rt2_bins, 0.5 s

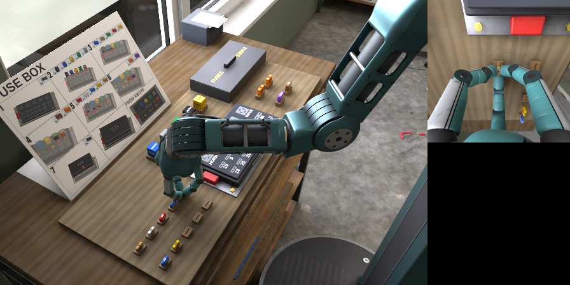R 460 144 38, 0 0 -100, -77 64 0, 5, tips 0 -11 152, 9 5 152, -9 5 152. Base. Camera 192 638 756, 25 -66 -71, -94 -35 -1

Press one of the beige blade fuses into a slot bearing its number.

0 113 102 155 128 128 128 255 128 128 128 129 129 127 128 128 128 128 128 128
